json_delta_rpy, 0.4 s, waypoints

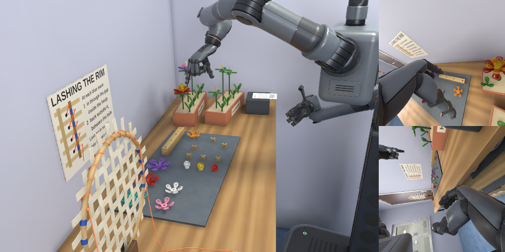R 217 -56 941, -34 83 44, 64 55 -53, 50, tips 17 13 124, 27 79 125, 6 80 125, -16 80 121. L 577 155 1107, -4 -1 -100, -52 -85 3, 65, tips 17 10 123, 28 -100 125, 6 -44 75, -13 -41 66. Base. Camera -25 1328 1491, 45 -79 -41, -88 -47 -5

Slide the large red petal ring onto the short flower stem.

{"right": {"position": {"x": 0.0, "y": -0.4, "z": 0.0}, "thumb": {"thumb_x": 0.1, "thumb_y": -0.6, "thumb_z": 0.0}, "index": {"index_x": 0.0, "index_y": -0.5, "index_z": 0.0}, "middle": {"middle_x": 0.0, "middle_y": 0.4, "middle_z": 0.0}, "ring": {"ring_x": -0.3, "ring_y": -0.4, "ring_z": 0.0}}, "left": {"position": {"x": -0.9, "y": 138.8, "z": -39.1}, "rotation": {"roll": 0.1, "pitch": 0.4, "yaw": -3.6}, "grip": 0.67, "thumb": {"thumb_x": 0.0, "thumb_y": 0.1, "thumb_z": 0.5}, "index": {"index_x": 0.7, "index_y": -1.6, "index_z": -0.1}, "middle": {"middle_x": 0.0, "middle_y": 0.0, "middle_z": 0.1}, "ring": {"ring_x": -0.1, "ring_y": 0.0, "ring_z": -0.5}}}
